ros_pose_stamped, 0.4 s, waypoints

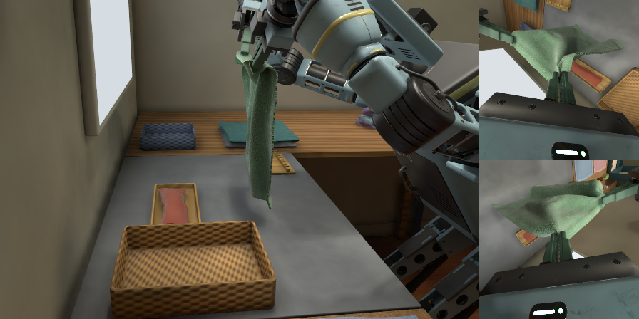R 565 -88 387, 21 65 -73, 1 74 67, 4. L 566 101 384, 21 -65 -73, -2 75 -67, 5. Base. Camera 744 1045 472, -14 -94 -31, -99 14 2
right_pose: {position: {x: 0.5652, y: -0.0882, z: 0.3866}, orientation: {x: 0.040, y: 0.928, z: 0.357, w: 0.096}}
right_gripper: {position: 0.0044}
left_pose: {position: {x: 0.5663, y: 0.1012, z: 0.3841}, orientation: {x: -0.044, y: 0.929, z: -0.354, w: 0.094}}
left_gripper: {position: 0.0046}
base: {forward: 0.0000, left: 0.0000, turn_left: 0.000}

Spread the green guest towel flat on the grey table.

right_pose: {position: {x: 0.5649, y: -0.0893, z: 0.3864}, orientation: {x: 0.039, y: 0.929, z: 0.354, w: 0.096}}
right_gripper: {position: 0.0058}
left_pose: {position: {x: 0.5662, y: 0.0999, z: 0.3845}, orientation: {x: -0.044, y: 0.930, z: -0.354, w: 0.094}}
left_gripper: {position: 0.0000}
base: {forward: 0.0000, left: -0.0010, turn_left: 0.000}
